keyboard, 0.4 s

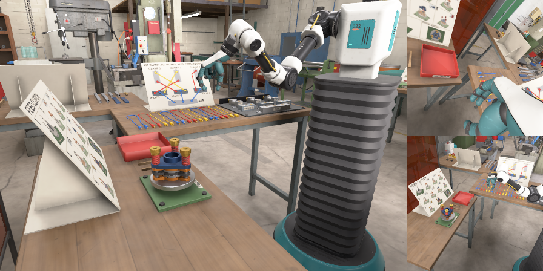R 29 155 1022, 0 100 0, -97 0 25, 36, tips 15 21 124, 24 72 125, 6 73 125, -10 40 66, -22 39 60. Base. Camera 373, 0 33 95, 100 -1 0

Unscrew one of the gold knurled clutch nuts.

> d1 B 86 -23 5.7
